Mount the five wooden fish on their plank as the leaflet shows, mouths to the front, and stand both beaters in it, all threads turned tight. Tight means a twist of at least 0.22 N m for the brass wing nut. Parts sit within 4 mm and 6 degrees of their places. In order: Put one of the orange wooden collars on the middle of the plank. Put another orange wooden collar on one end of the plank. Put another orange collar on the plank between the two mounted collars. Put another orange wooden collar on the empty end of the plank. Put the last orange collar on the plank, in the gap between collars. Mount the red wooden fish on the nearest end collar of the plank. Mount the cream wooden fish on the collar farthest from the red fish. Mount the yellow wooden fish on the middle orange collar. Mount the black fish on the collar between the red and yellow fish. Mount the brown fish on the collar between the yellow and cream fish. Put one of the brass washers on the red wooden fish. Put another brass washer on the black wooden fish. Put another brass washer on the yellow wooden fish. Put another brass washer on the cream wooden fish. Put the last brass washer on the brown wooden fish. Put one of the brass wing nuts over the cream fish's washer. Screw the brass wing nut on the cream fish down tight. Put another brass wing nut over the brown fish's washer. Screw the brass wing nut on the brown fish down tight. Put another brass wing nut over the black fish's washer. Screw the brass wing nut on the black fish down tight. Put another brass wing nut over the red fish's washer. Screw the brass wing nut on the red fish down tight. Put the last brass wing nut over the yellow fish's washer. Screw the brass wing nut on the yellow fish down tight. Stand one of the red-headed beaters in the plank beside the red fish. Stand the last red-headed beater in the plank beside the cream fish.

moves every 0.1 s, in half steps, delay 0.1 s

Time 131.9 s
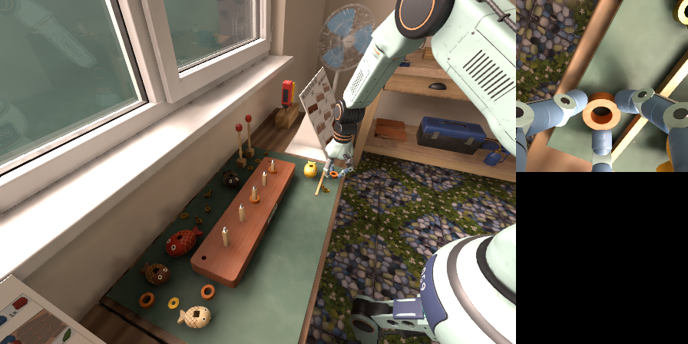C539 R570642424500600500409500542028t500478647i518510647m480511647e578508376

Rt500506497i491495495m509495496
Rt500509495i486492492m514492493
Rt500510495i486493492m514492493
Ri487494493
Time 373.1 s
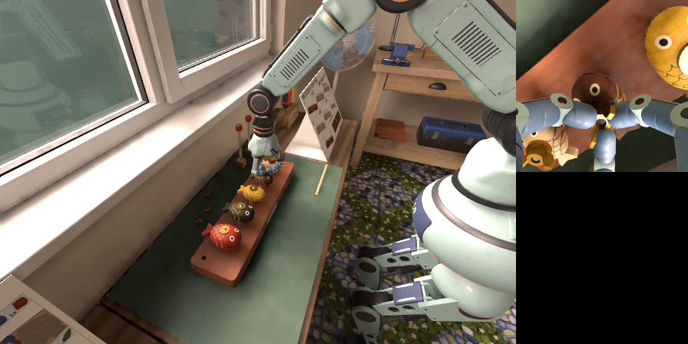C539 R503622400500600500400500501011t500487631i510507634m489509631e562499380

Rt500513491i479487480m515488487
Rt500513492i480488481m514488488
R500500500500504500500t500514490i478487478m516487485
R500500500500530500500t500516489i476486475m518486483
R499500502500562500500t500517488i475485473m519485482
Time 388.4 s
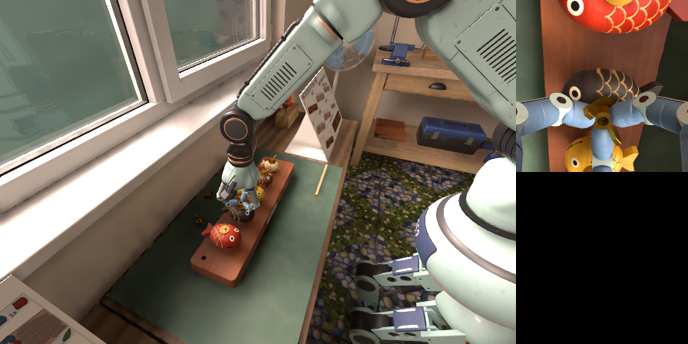C539 R486620362495600499432498574012t500485632i514508632m491506632e552498352

Rt500502499i498499499m501499499
Rt500499500i501500500m499501500
Rt500497500i503502500m497502500
Rt500495500i504503500m496503500
Rt500482500i515509500m483510500
Rt500476505i516509504m480511505
Rt500479506i513507505
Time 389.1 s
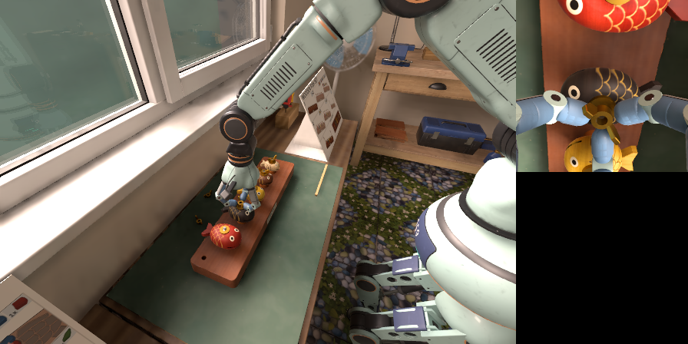C539 R486620363495600499432498574032t500474632i522513633m482511632e552498352

Rt500493504
Rt500502501
hold
hold
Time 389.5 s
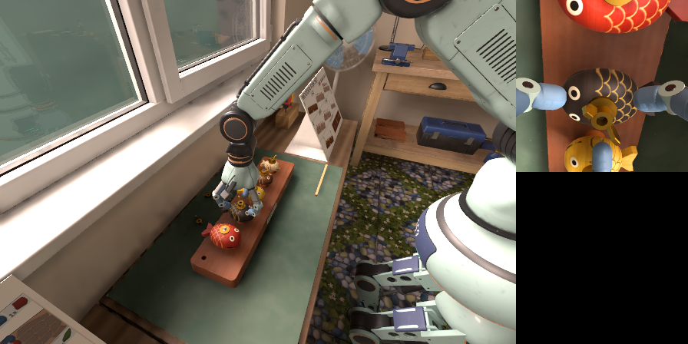C539 R486620363495600499432498573057t500463637i531518637m469518637e552498352

R500498500
R500490500
R500484500
R498478499501496498500
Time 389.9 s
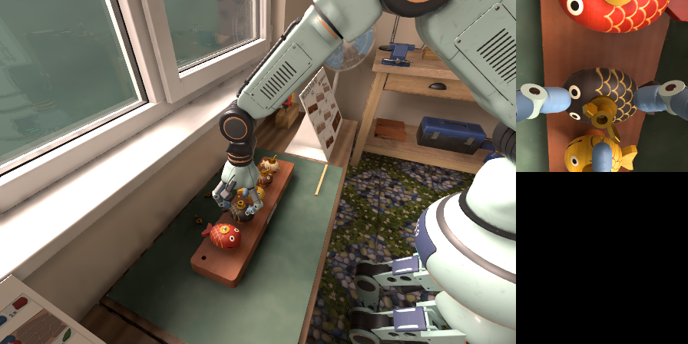C539 R486619363495600499432498573056t500464637i531518638m469518637e553497352

R496472499501488498500
R494472498501474498500
R491476499502464497500
R488482497502460494500
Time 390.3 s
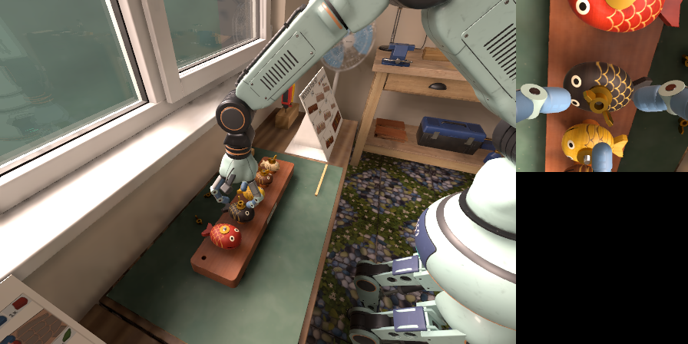C539 R486613362497600499423498563056t500464637i531518638m469518637e554495351

R489490498502462494500
R491496499502470497500
R496498499501480498500
hold
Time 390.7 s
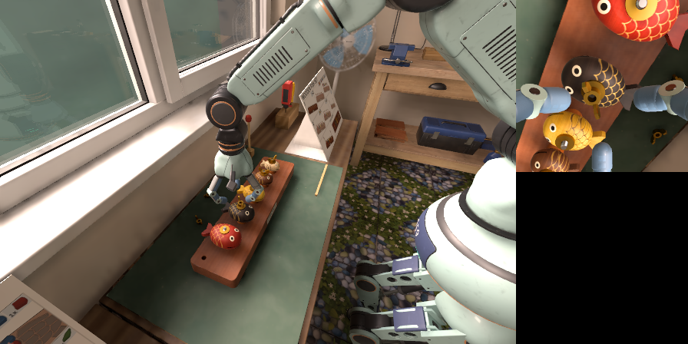C539 R483611362500600501409500542056t500464637i531518638m469518637e553497351

R498500499
R498500499500500500500
R500500500
Rt500498503i505503507m495503508
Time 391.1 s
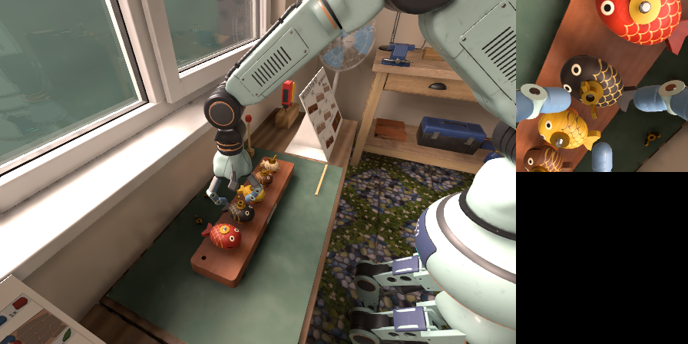C539 R483611362500600501408500539056t500464637i531518638m469518637e552497351

R499500509t500493508i506503508m494504509
R497500515
R493506517497500501500m498501503
R492512516
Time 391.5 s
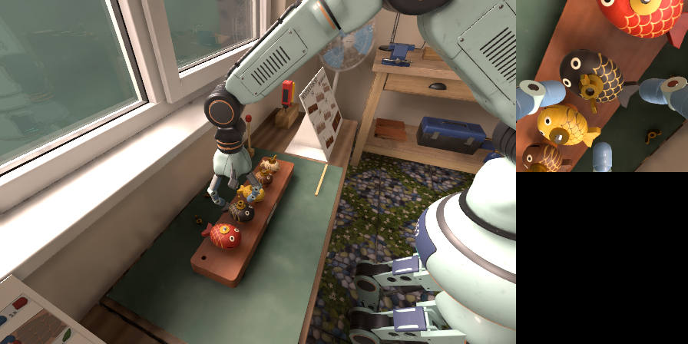C539 R482611364500600500408500540070t500457645i538521645m463522645e552498352

R495518511
R498520503
R498512489
R496504478
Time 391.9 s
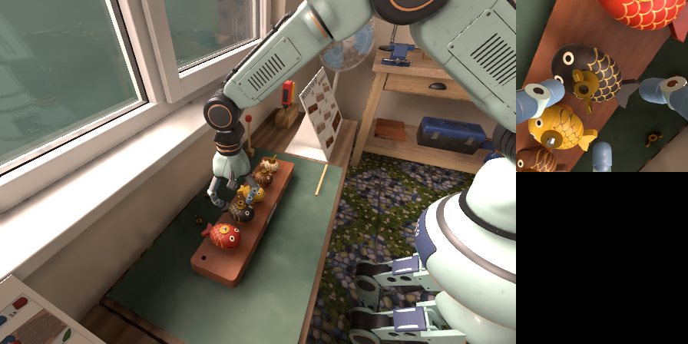C539 R482615365500600499408500540070t500457645i538521645m463522646e550500353

R482500473
R468500476
R461502490
R458500508
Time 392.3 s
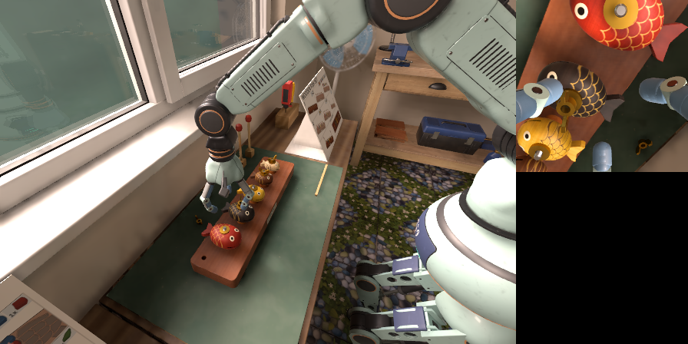C539 R476615361500600499408500539072t500455645i538521645m463522646e547504351

R466500525t500503500
R479502539
R498502542t500504500
R518502538t500504500
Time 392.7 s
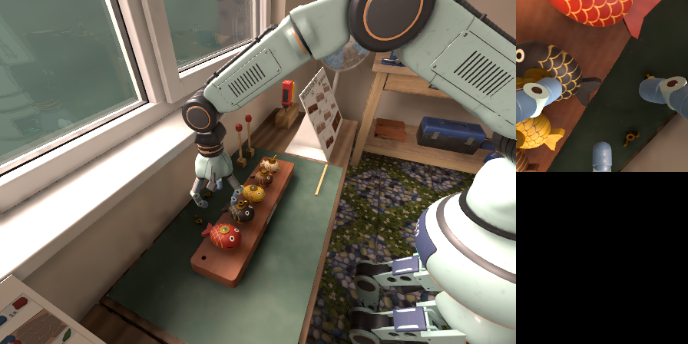C539 R471615367500600499408500540071t500456646i538521645m463522646e545509354

R534500528t500503500
R544500510
R541500489t500499500
R534500475t500497500
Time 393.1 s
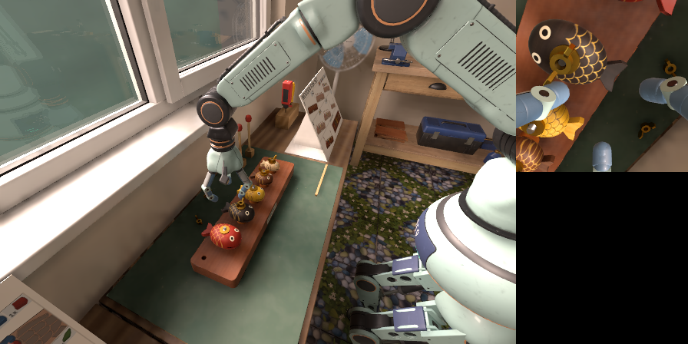C539 R479615370500600499408500540067t500462645i538521645m463522646e549503355

R518500462t500495501
R500500457t500494501
R481502461t500495501
R467500473t500496500
